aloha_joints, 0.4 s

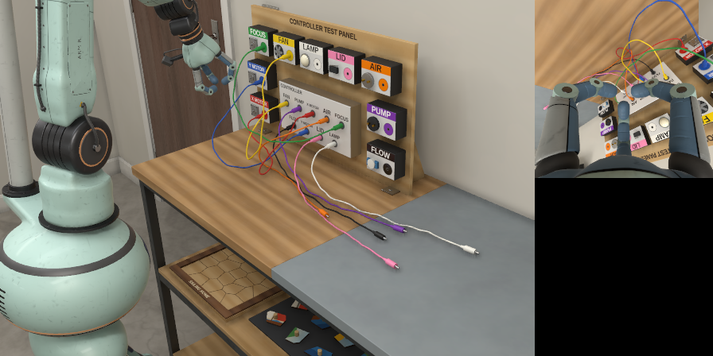R joints -22 -2 121 -20 35 18, 425 127 289, 40 -1 -92, 88 31 37, 22, tips 0 -19 133, 17 10 133, -16 9 133. Torso joints 290. Base. Camera -431 -1221 828, 53 72 -45, 79 -62 -7
[-0.380, -0.042, 2.113, -0.344, 0.604, 0.309, 0.16, 0.000, -0.019, 0.133, 0.017, 0.010, 0.133, -0.016, 0.009, 0.133, 0.290, 0.000, 0.000, 0.000]

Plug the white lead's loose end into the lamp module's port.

[-0.377, -0.043, 2.114, -0.340, 0.603, 0.304, 0.16, 0.000, -0.019, 0.133, 0.016, 0.010, 0.132, -0.016, 0.009, 0.133, 0.290, -0.003, -0.056, 0.002]
